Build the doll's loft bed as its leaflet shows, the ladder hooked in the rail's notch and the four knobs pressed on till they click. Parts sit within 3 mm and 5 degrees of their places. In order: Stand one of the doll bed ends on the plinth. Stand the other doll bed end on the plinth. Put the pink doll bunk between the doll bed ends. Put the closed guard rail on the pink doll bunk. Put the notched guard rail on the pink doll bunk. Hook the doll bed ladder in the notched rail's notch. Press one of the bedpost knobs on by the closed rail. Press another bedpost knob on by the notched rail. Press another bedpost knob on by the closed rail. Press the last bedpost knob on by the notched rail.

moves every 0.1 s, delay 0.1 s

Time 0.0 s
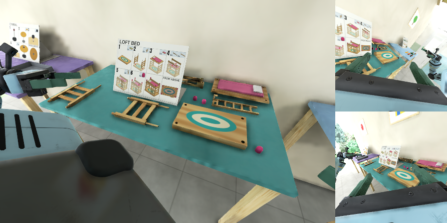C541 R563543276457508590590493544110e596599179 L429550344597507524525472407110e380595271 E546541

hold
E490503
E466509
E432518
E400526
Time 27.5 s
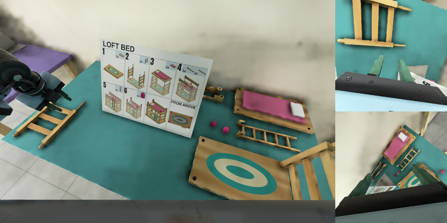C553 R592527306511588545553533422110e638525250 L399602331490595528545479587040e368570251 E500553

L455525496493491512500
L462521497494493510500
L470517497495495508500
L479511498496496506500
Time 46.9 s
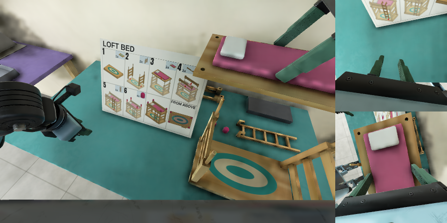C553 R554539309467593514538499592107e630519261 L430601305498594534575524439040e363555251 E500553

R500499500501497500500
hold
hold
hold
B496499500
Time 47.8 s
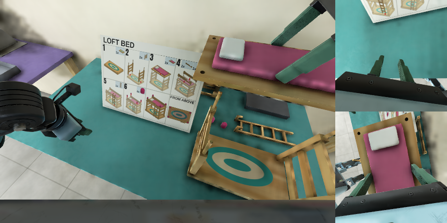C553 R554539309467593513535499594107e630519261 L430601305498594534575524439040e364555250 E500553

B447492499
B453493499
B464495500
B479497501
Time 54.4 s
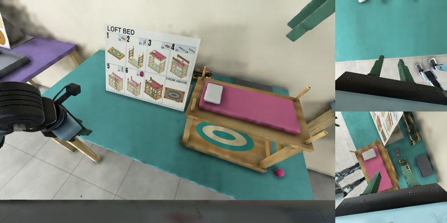C553 R570536332468593518551500586044e627519266 L430601305498594534575524439040e363555251 E500553

R506509510501503500496
R504505505
R502503503
hold
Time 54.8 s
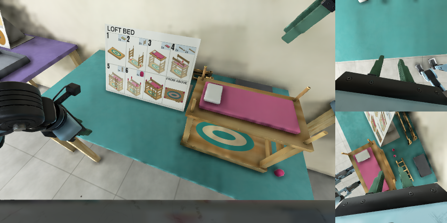C553 R572539335469593520553500585040e628520266 L430601305498594534575524439040e363555251 E500553

hold
hold
B504501502
B514505509
B527511519
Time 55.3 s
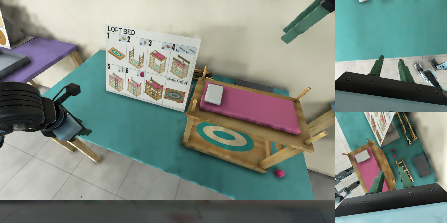C553 R572539335469593520553499585040e627521267 L430600306498594535575524439040e363555252 E500553

B540517529
B549521536
B554523539
B554523539
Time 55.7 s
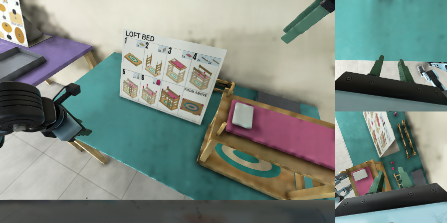C553 R572539335469593520553500585040e628520266 L430601305498594534575524439040e363555251 E500553

B550522536
B542518531
B531513523
B518507513
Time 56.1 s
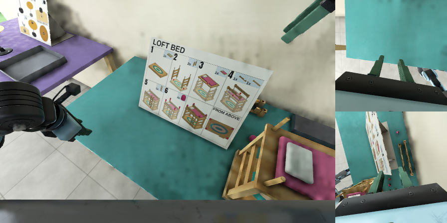C553 R572539335469593519553500585040e629520262 L430601305498594534575524439040e365555250 E500553

hold
hold
hold
hold
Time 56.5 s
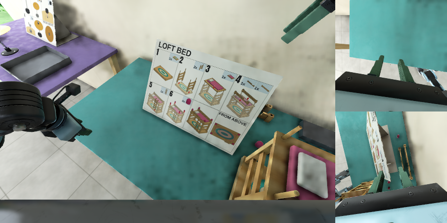C553 R572539335469593520553500585040e627520267 L430601305498594534575524439040e363555252 E500553

hold
hold
hold
R505505501501500501500
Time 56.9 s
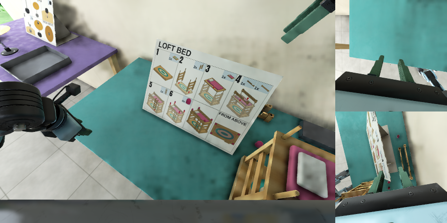C553 R572539335469593520553500585040e628520266 L430601305498594534575524439040e363555251 E500553

R510511504502500502500
R517518507503501504500
R523525509505501505500
R529532511506501506500
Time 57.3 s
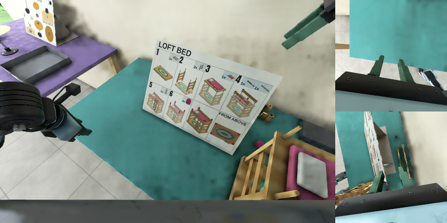C553 R578547338464590524554498584040e632526262 L430601305498594534575524439040e363555251 E500553

R531537513506501506500
R529543516505501505500
R523549518504500503500
R514553519501500501500e500513503
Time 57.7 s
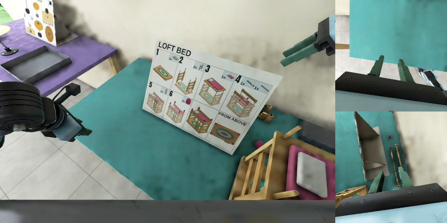C553 R589562344459586531555497584040e636533257 L430601305498594534575524439040e363555251 E500553

R506554520499500499500
R498553520497500496500
R494554519495499495500
R492553519495499495500
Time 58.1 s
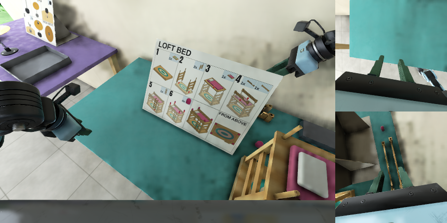C553 R590588353461588527554498584040e632540264 L430600305498594534575524439040e363555251 E500553

R493549518495499495500
R494541515496500495500
R495532511497500496500
R497522507
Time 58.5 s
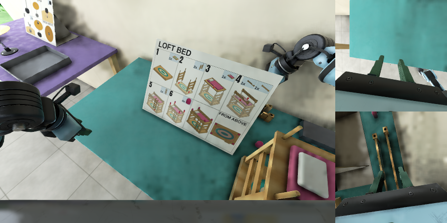C553 R588606359467592521553500585040e624546273 L430600305498594534575524439040e363555251 E500553

R498514505499500499500
R499508503
R499504502500500499500
hold
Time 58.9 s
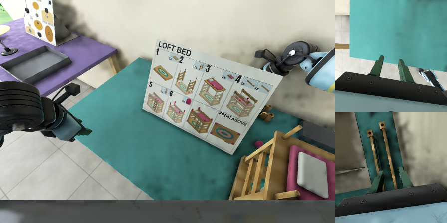C553 R587610360468593519553500585040e622548275 L430600305498594534575524439040e363555251 E500553

hold
hold
hold
R498506501
R497513502
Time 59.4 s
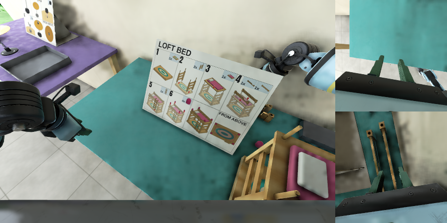C553 R587611361469593520553500585040e622548276 L430600305498594534575524439040e363555251 E500553

R495517503
R495517503
R495515503
R497511502
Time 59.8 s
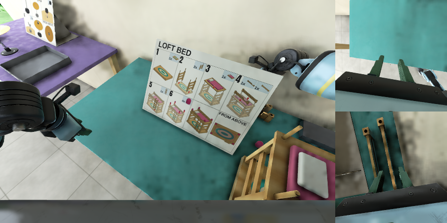C553 R585618362469593520553500585040e620551277 L430600305498594534575524439040e363555251 E500553

R498507502
R498504501
hold
R500500500
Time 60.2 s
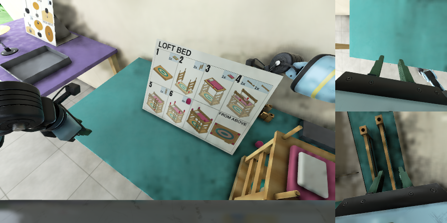C553 R584620362469593520553500585040e618553278 L430600305498594534575524439040e363555251 E500553

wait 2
R500500500500500499460
R500500501501501499500
hold
R500500500500500500500
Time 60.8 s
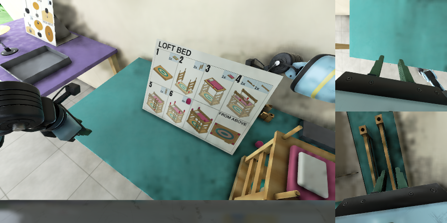C553 R584620363470593521553499585010e619553278 L430600305498594534575524439040e363555251 E500553

hold
hold
hold
hold
R500492500e501492500
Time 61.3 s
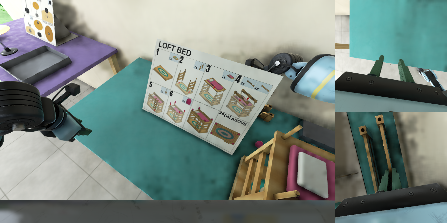C553 R584620363469593521553499585006e619553278 L430600305498594534575524439040e363555251 E500553

R500483499
R498474499
R495469498499500499500
R491458498499500497500
